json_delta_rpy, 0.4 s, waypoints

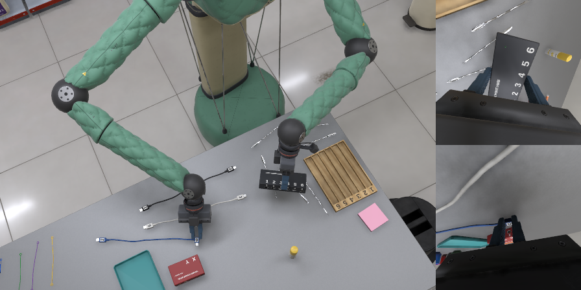R 702 -677 21, 47 -34 -81, 58 81 0, 15. L 745 -324 125, 30 -29 -91, 67 -62 41, 70. Camera 1145 -765 1692, -37 19 -91, 57 82 -6

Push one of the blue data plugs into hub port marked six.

{"right": {"position": {"x": 2.6, "y": 58.8, "z": 40.4}, "rotation": {"roll": 0.7, "pitch": 3.6, "yaw": 10.0}, "grip": 0.00}, "left": {"position": {"x": 15.3, "y": 10.1, "z": -1.9}, "rotation": {"roll": 3.4, "pitch": -0.1, "yaw": -22.1}, "grip": 0.54}}
